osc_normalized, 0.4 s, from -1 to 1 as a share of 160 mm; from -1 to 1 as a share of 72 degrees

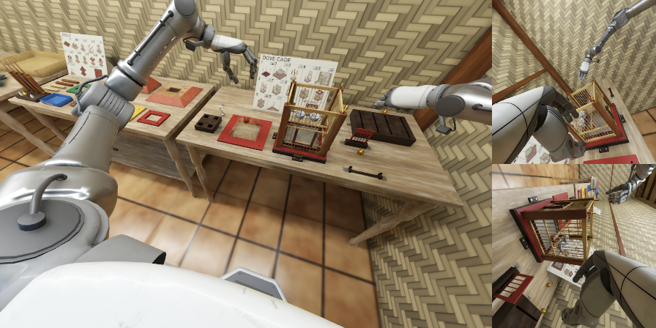R 835 -313 247, 79 -11 -61, 14 99 -1, 35, tips 13 16 134, 16 86 136, 6 47 80, -11 43 71. L 727 228 327, 12 -32 -94, -33 88 -34, 44, tips 14 -20 134, 25 -81 136, 6 -81 135, -11 -82 131. Base. Camera 130 25 585, 61 20 -77, 31 -95 0

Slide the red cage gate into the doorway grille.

[0.037, -0.036, -0.419, 0.045, -0.037, 0.087, 0.33, 0.000, 0.000, 0.000, 0.000, 0.000, 0.000, 0.000, 0.000, 0.000, 0.000, 0.000, 0.000, 0.001, -0.004, 0.000, 0.000, 0.000, 0.000, 0.14, 0.000, 0.000, 0.000, 0.000, 0.000, 0.000, 0.000, 0.000, 0.000, 0.000, 0.000, 0.000, 0.000, 0.000, 0.000]
